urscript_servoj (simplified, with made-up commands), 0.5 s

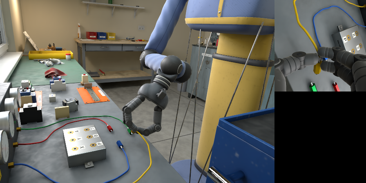R joints 19 12 -72 104 50 -73 51, 637 153 61, 62 12 -78, 72 -48 50, 0, tips 0 -14 159, 15 4 160, -15 11 161. Torso joints 890. Camera 933 648 391, -49 -81 -31, -86 51 5
servoj([0.3326, 0.2167, -1.2610, 1.8098, 0.8740, -1.2820, 0.8835])
rq_move(255)
set_thumb([0.000, -0.014, 0.159])
set_index([0.015, 0.004, 0.160])
set_middle([-0.015, 0.011, 0.161])
set_torso([0.890])

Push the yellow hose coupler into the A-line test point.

servoj([0.1595, 0.3331, -1.0270, 1.8833, 0.4985, -0.8570, 1.2515])
set_thumb([0.000, -0.004, 0.152])
set_index([0.015, -0.004, 0.155])
set_middle([-0.015, 0.001, 0.156])
